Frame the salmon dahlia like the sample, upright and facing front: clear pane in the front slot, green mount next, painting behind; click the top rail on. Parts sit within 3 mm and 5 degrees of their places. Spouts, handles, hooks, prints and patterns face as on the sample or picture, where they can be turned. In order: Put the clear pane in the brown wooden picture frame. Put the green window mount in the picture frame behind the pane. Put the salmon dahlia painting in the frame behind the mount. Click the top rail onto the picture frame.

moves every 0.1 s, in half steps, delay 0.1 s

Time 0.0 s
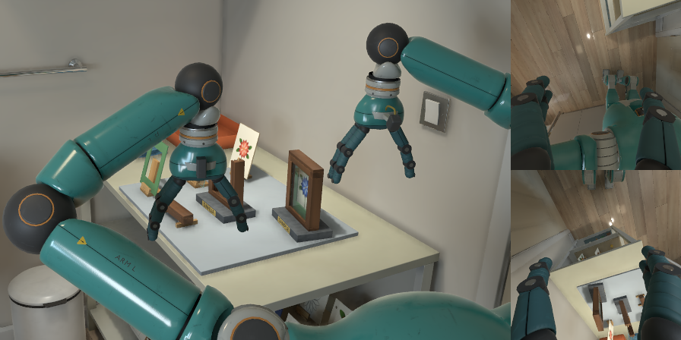C520 R559599520500600500402500480126t500425646i512574647m488574647e626570503 L481611483500600500598500521126t500575645i512426647m488426647e433589440

hold
R500496500e498506508 L500496500e502492494
R501484498e492512523 L501484498e503478490
R501468498502500501500e489504526 L501468498e503466490
R501456498e491482512 L501458498502500501500e503458495
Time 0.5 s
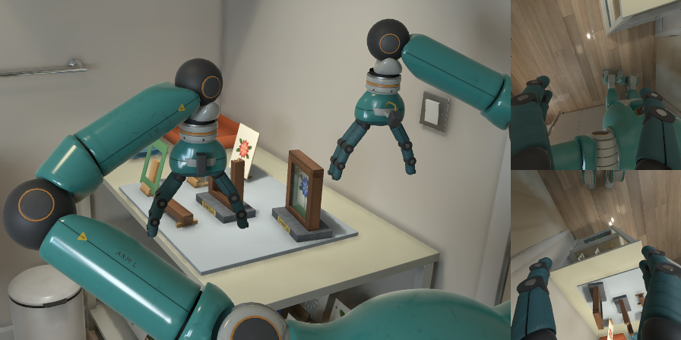C520 R559596520500600500402500480126t500425646i512574647m488574647e625572505 L481608482500600500598500521126t500575645i512426647m488426647e433587439

R501446498e493460494 L501448498e504456499
R501448498e495452488 L501448498e504456499
R501454498e497452487 L501452498e505456497
R500460500e500458492 L500460500e501460496
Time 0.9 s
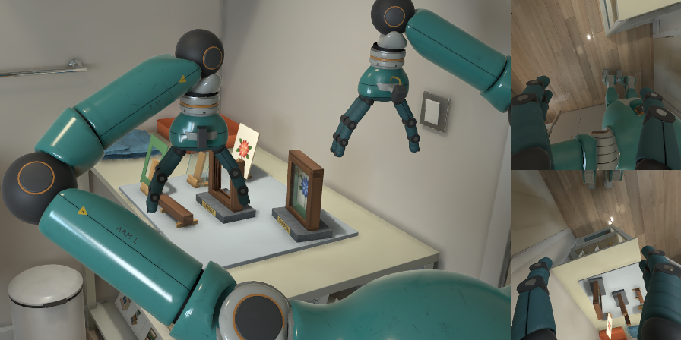C520 R559585519499600501402500480126t500425646i512574647m488574647e624564505 L481597482500600501598500521126t500575645i512426647m488426647e434577438

R501458498502500501500e500458492 L500460500e501458496
R501456498e499456489 L500456500502500501500e503458497
R501458498e499458489 L501458498e503460497
R500462500e498460491 L500462500e501462496
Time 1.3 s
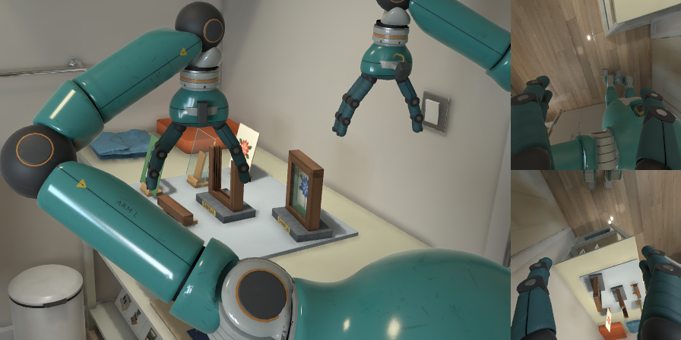C520 R559575519499600502402500480126t500425646i512574647m488574647e623555503 L481587482500600501598500521126t500575645i512426647m488426647e435568437

R499462502e498460491 L499464502e503460497
R499466502e498464493 L499466502e503462497
R499476504498500499500e497470495 L499476502498500499500e502464494
R498492506e499482498 L500490506e502474494
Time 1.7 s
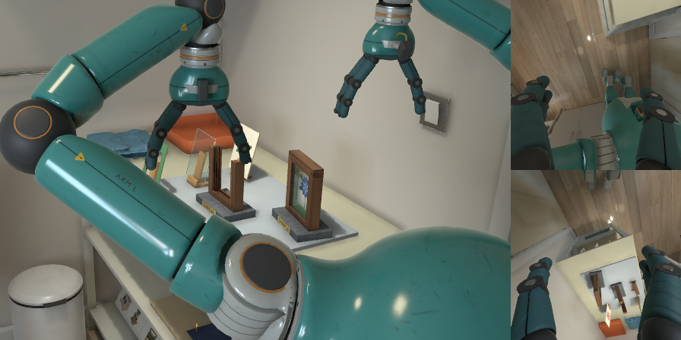C520 R559567519499600502402500480126t500425646i512574647m488574647e623546501 L481579482500600501598500521126t500575645i512426647m488426647e436559436

R498504508498500499500e499496502 L498502506498500499500
L499506504498500499500
L500498500
R501498498
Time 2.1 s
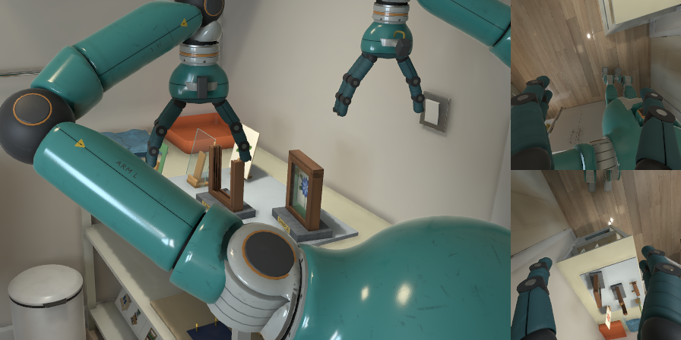C520 R559568520500600500402500480126t500425646i512574647m488574647e623544501 L481579483500600499598500521126t500575645i512426647m488426647e436555435

hold
hold
B500501499
B500502498
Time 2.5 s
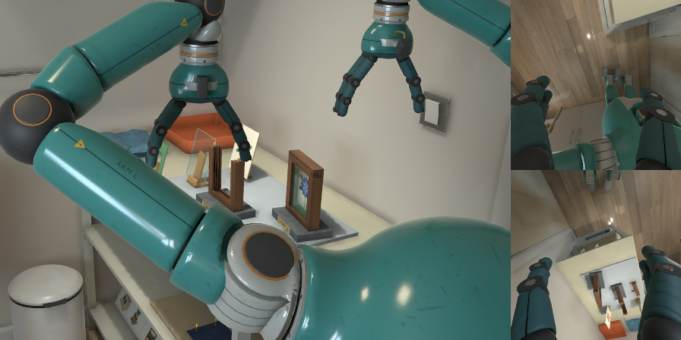C520 R559568520500600500402500480126t500425646i512574647m488574647e623544501 L481579483500600500598500521126t500575645i512426647m488426647e436556435

B501504497
B501505496
B501506495
B501508494
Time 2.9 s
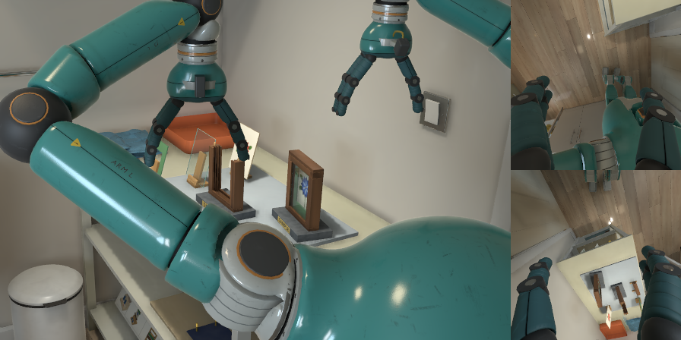C520 R558568520500600500402500481126t500425646i512574647m488574647e622544500 L480579483500600500598500520126t500575645i512426647m488426647e434555436

B501509493
B501510492
B502511490
B502513489
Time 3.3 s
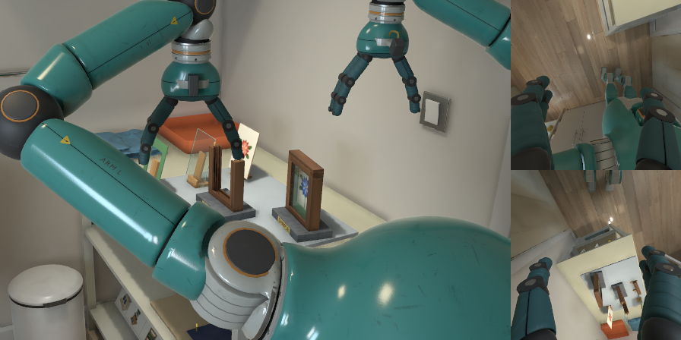C520 R557568520500600500402500482126t500425646i512574647m488574647e620544499 L478579485500600500598500518126t500575645i512426647m488426647e431555439

B502514489
B502515488
B503516487
B503518486
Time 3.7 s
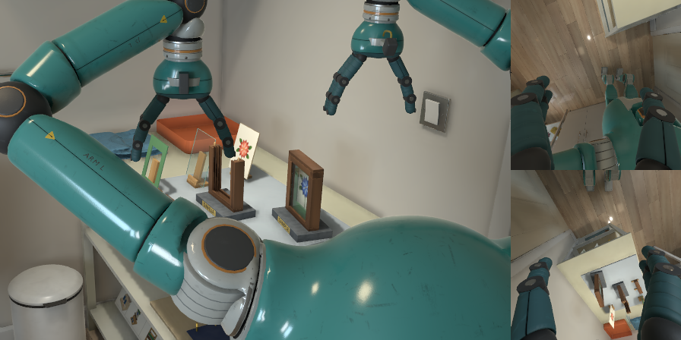C520 R555568520500600500401500486126t500425646i512574647m488574647e617544496 L475579487500600500599500514126t500575645i512426647m488426647e426555443

B503519485
B503520483
B503521482
B504522482
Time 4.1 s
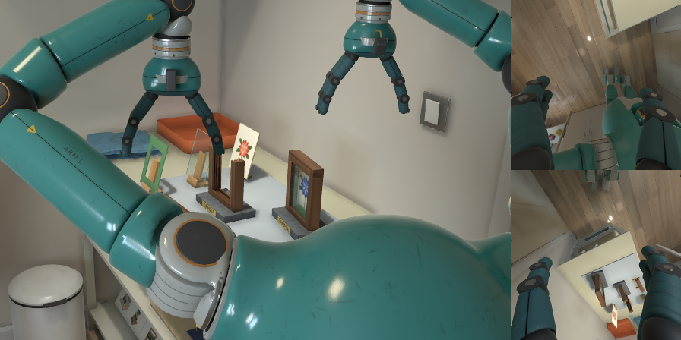C520 R551567520500600501400500491126t500425646i512574647m488574647e613544494 L469579492500600500600500509126t500575645i512426647m488426647e420555449

B504523482
B504524480
B504525479
B504526479
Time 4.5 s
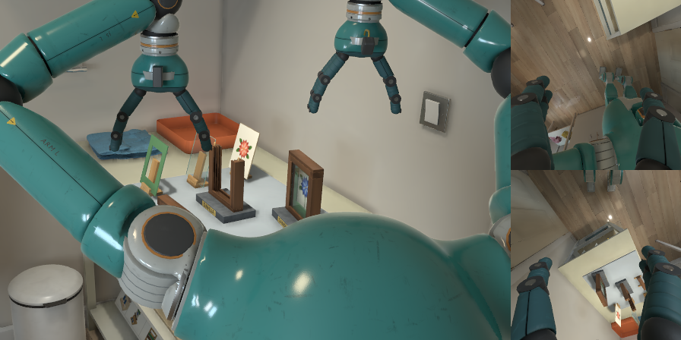C520 R547568520500600501400500497126t500425646i512574647m488574647e607544490 L464579497500600500600500503126t500575645i512426647m488426647e412555457

B504527478
B505528477
B505529476
B505530475
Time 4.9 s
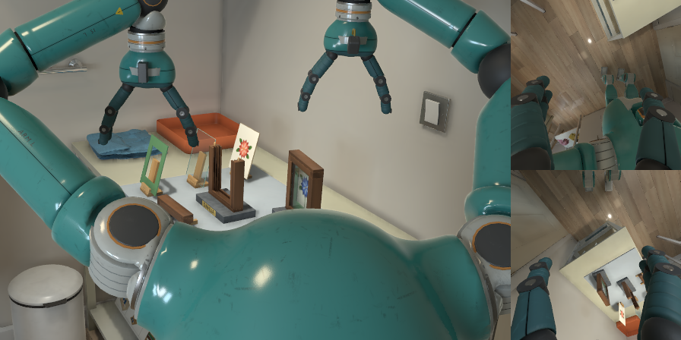C520 R543567521500600501400500504126t500425646i512574647m488574647e601544487 L458579503500600500600500496126t500575645i512426647m488426647e403555467

B505531474
B506531474
B506532474
B506533473
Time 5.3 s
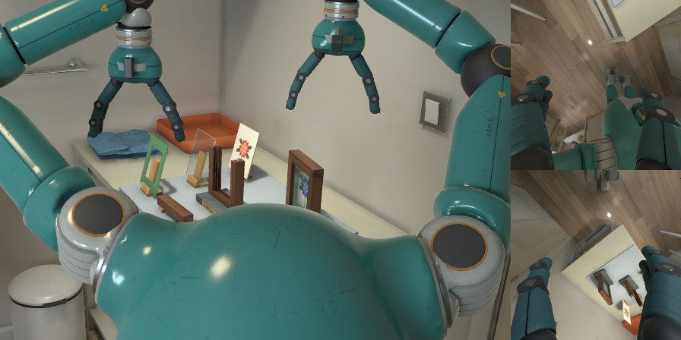C520 R537567522500600501401500512126t500425646i512574647m488574647e593544484 L452579511500600500599500488126t500575645i512426647m488426647e395555480

B505534472
B505535471
B506535471
B507536471
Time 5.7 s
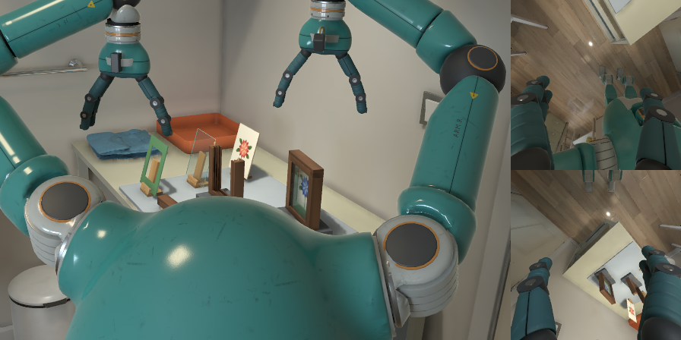C520 R532567523500600501402500521126t500425646i512574647m488574647e584544480 L446579520500600500598500480126t500575645i512426647m488426647e386555493

B507537470
B506537469
B506537469
B506538469
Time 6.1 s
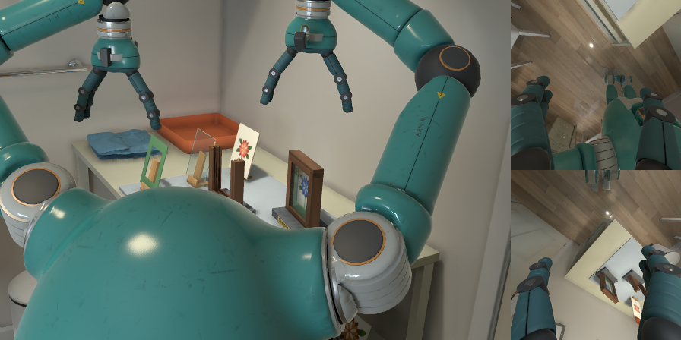C520 R526568526500600501405500530126t500425646i512574647m488574647e574544478 L440579531500600500596500471126t500575645i512426647m488426647e378555510

B507539469
B507539468
B507539467
B507539467
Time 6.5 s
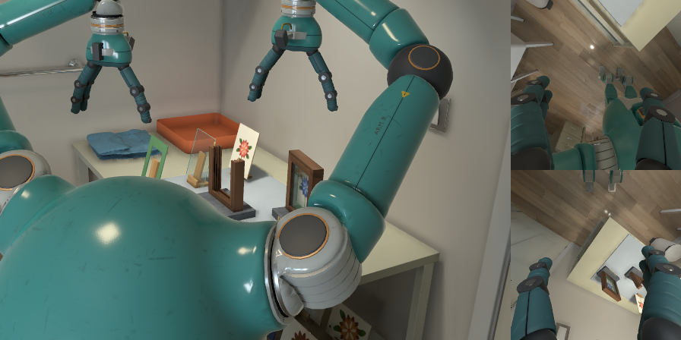C520 R520567529500600501408500539126t500425646i512574647m488574647e563544477 L435579542500600500592500462126t500575645i512426647m488426647e372555527

B507540467
B507540467
B507540467
B507541467
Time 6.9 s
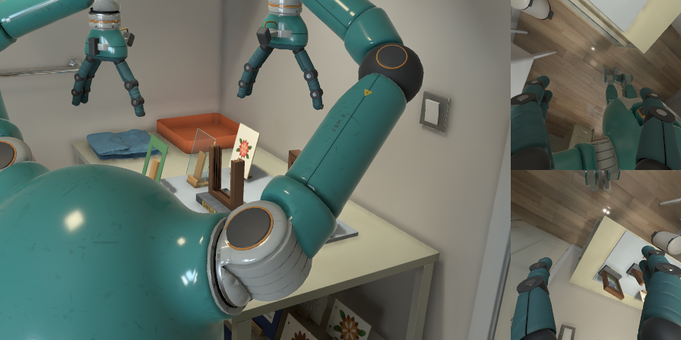C520 R515567533500600501412500548126t500425646i512574647m488574647e552544476 L431579554500600500588500452126t500575645i512426647m488426647e367555546

B507541467
B507541467
B507540467
B507540466
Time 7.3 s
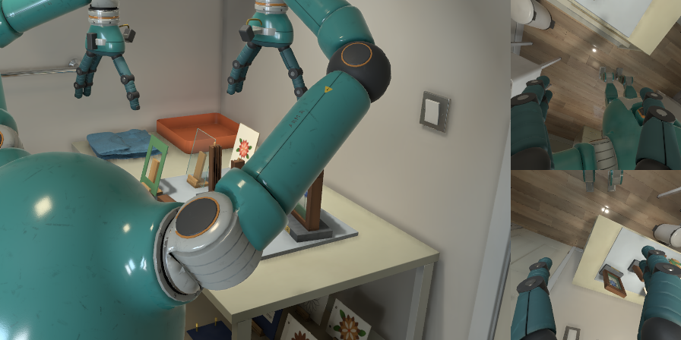C520 R509567537500600501418500557126t500425646i512574647m488574647e541544477 L428579567500600500583500444126t500575645i512426647m488426647e363555565

B507541466
B507541466
B507541467
B507540467
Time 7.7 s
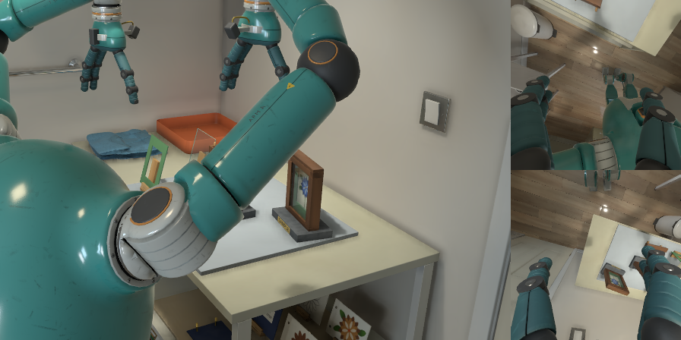C520 R505567542500600501424500565126t500425646i512574647m488574647e530544479 L427579580500600500576500435126t500575645i512426647m488426647e362555585

B507540467
B507540467
B507539468
B507539468
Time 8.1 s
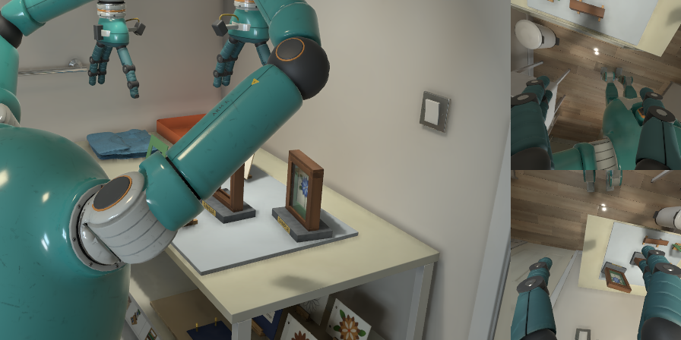C520 R501567546500600501430500572126t500425646i512574647m488574647e519544482 L427579591500600500570500429126t500575645i512426647m488426647e363555604

B507539468
B507539468
B507538469
B507537469
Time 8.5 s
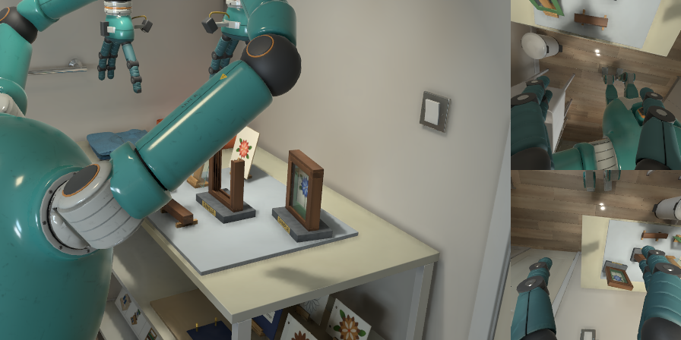C520 R497567552500600501438500579126t500425646i512574647m488574647e509544486 L429579605500600500562500421126t500575645i512426647m488426647e366555623

B506537470
B506536470
B506536470
B506535471
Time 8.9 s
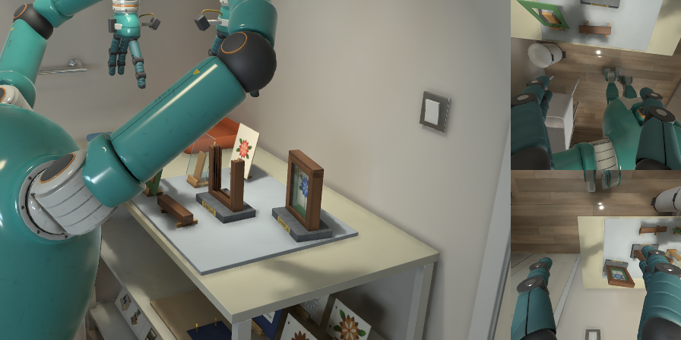C520 R494567558500600501446500584126t500425646i512574647m488574647e500544491 L431579617500600500554500416126t500575645i512426647m488426647e370555641

B506535472
B506534472
B506533473
B505532474
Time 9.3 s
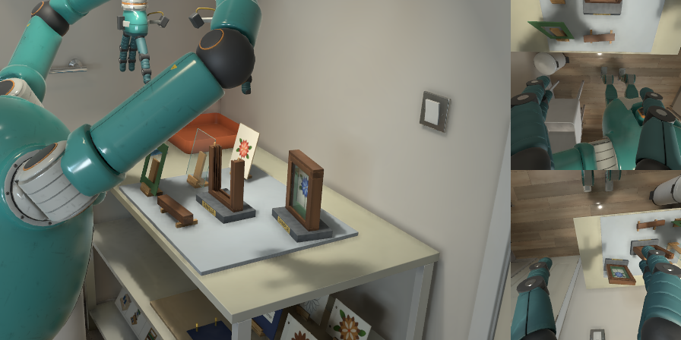C520 R492567563500600501453500588126t500425646i512574647m488574647e491544496 L434579626500600500548500412126t500575645i512426647m488426647e376555657

B505531474
B505531474
B505530475
B505529477
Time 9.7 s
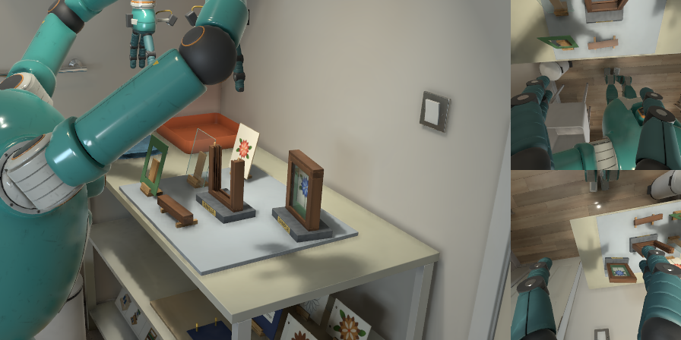C520 R490567567500600501460500592126t500425646i512574647m488574647e484544501 L437579636500600500540500409126t500575645i512426647m488426647e382555671

B505528478
B504527478
B504526478
B504525479
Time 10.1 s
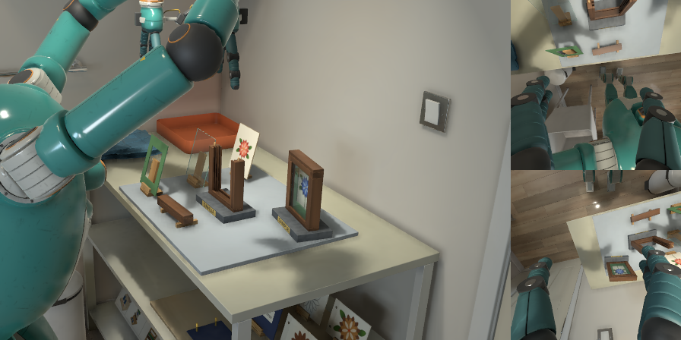C520 R489567573500600500467500595126t500425646i512574647m488574647e479544506 L442579645500600500533500406126t500575645i512426647m488426647e388555683

B504524480
B504523481
B504522482
B503520483
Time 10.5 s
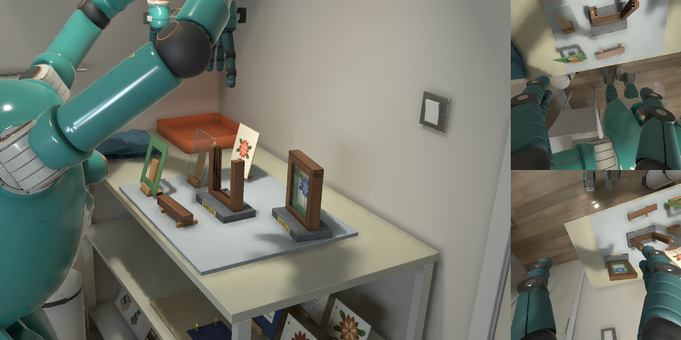C520 R488567576500600500472500596126t500425646i512574647m488574647e474544511 L445579651500600500528500404126t500575645i512426647m488426647e395555693

B503519484
B503518485
B503518486
B502516487
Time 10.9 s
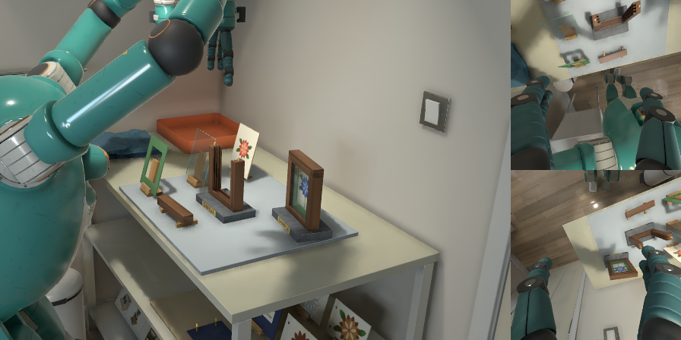C520 R488567580501600500478500598126t500425646i512574647m488574647e470544515 L449579657500600500523500403126t500575645i512426647m488426647e400555700

B502515488
B502514489
B502512490
B502511491
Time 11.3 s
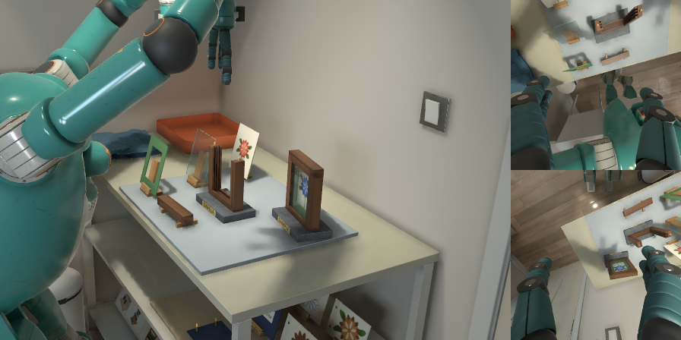C520 R488567582501600500481500598126t500425646i512574647m488574647e467544518 L451579660500600500519500402126t500575645i512426647m488426647e405555706

B502510492
B501509493
B501507494
B501506495
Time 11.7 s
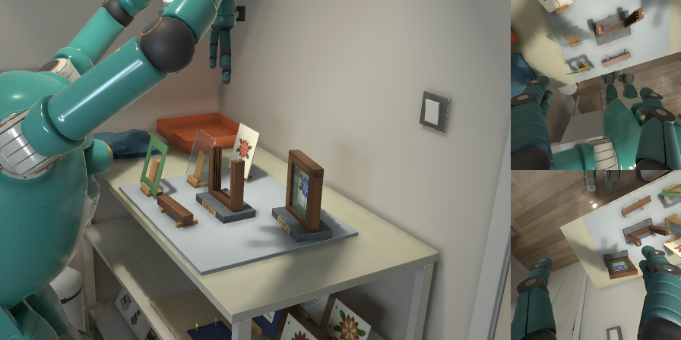C520 R488567584500600500484500599126t500425646i512574647m488574647e466544521 L453579663500600500517500401126t500575645i512426647m488426647e408555710

B501505496
B500504497
hold
hold
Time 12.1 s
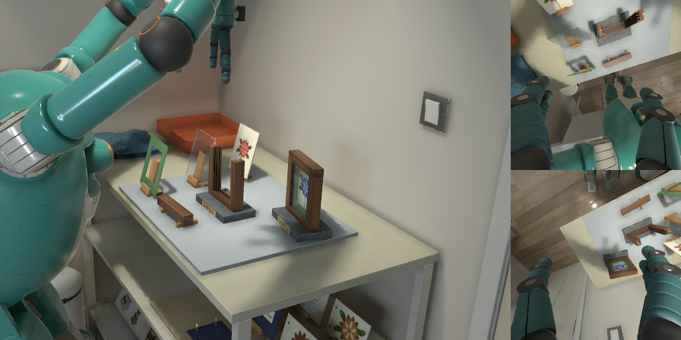C520 R488568585500600500485500599126t500425646i512574647m488574647e465544522 L454579664500600500516500401126t500575645i512426647m488426647e409555712

hold
hold
hold
hold
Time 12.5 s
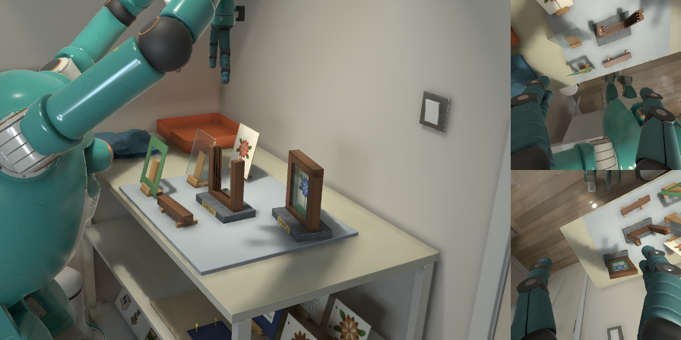C520 R488567584500600500485500599126t500425646i512574647m488574647e465544522 L454579664500600500516500401126t500575645i512426647m488426647e409555712

hold
hold
hold
B503504496
B507511489
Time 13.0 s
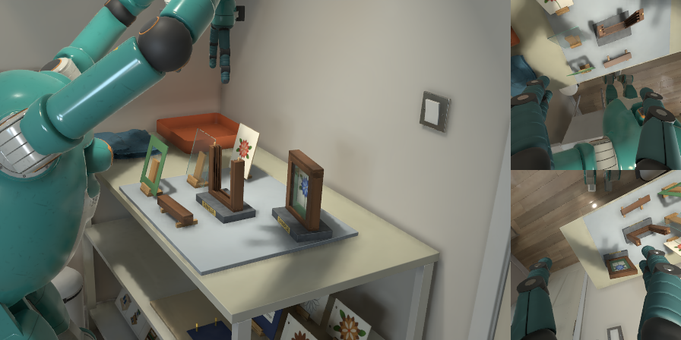C520 R488567584501600500485500599126t500425646i512574647m488574647e465544522 L454579664500600500516500401126t500575645i512426647m488426647e409555712

B510516485
B509514487
B505507493
hold
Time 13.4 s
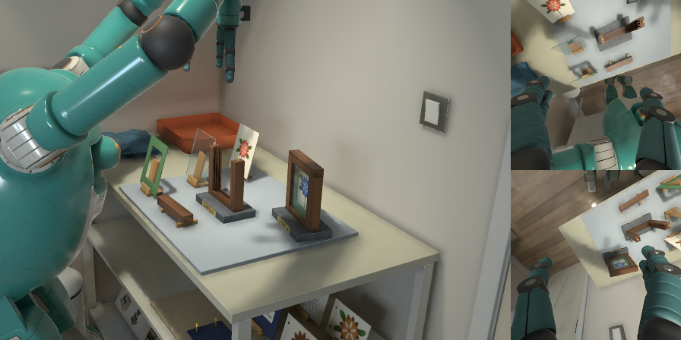C520 R491568588500600500489500599126t500425646i512574647m488574647e465544525 L461579669500600499512500401126t500575645i512426647m488426647e417555717

hold
hold
hold
hold
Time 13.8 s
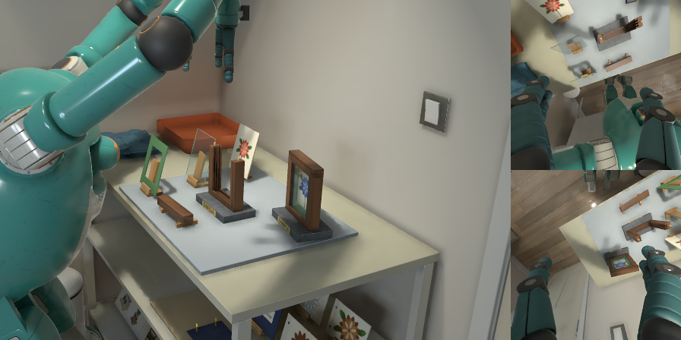C520 R490567586501600501489500599126t500425646i512574647m488574647e465544524 L460579667500600500512500401126t500575645i512426647m488426647e417555717

hold
hold
hold
hold
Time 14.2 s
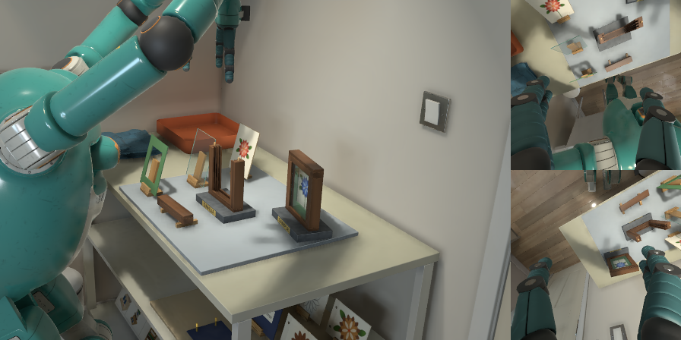C520 R490567586501600500489500599126t500425646i512574647m488574647e465544525 L460579667500600500512500401126t500575645i512426647m488426647e417555717

L501506504500494500500t500496500i500504500m500504500
L502510507501488502500t500488500i500512500m500512500
L505518512501480502500t500488500i500512500m500512500
L508524517501472504500t500490500i500511500m500511500
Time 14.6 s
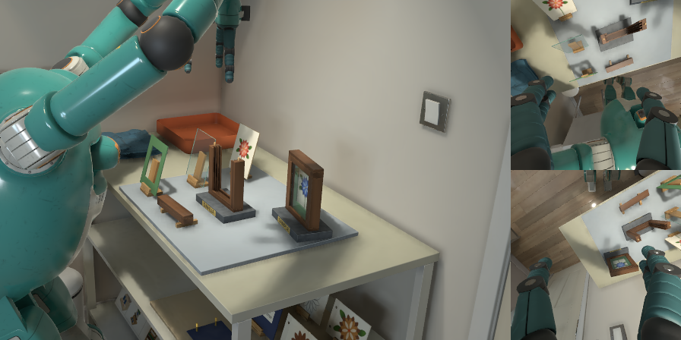C520 R490567586501600500489500599126t500425646i512574647m488574647e465544525 L460580668499600500518501402116t500567646i512434647m488434647e417556717

L509528521503466505500t500493500i500511500m500511500
L511530522503464505500t500494500i500511500m500511500
L511532522503464505500t500495500i500511500m500511500
L509532521503464505500t500494500i500511500m500511500
